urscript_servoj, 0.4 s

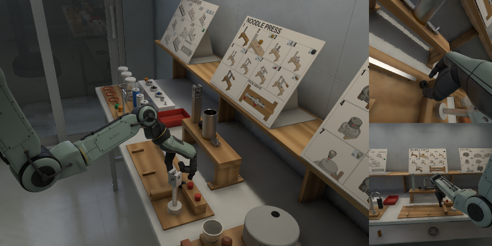R joints -23 7 94 -29 -76 33, 592 117 52, -4 -17 -98, 97 -23 0, 22, tips 19 27 149, 20 85 150, 8 52 89, -13 48 79. Torso joints 745. Camera 280 -692 746, 32 81 -49, 94 -35 2
servoj([-0.3964, 0.1240, 1.6388, -0.5026, -1.3185, 0.5812])
rq_move(205)
set_thumb([0.019, 0.027, 0.149])
set_index([0.020, 0.085, 0.150])
set_middle([0.008, 0.052, 0.089])
set_ring([-0.013, 0.048, 0.079])
set_torso([0.745])

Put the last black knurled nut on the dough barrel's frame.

servoj([-0.3935, 0.1167, 1.5641, -0.5137, -1.2443, 0.6209])
rq_move(228)
set_thumb([0.020, 0.034, 0.149])
set_index([0.021, 0.075, 0.151])
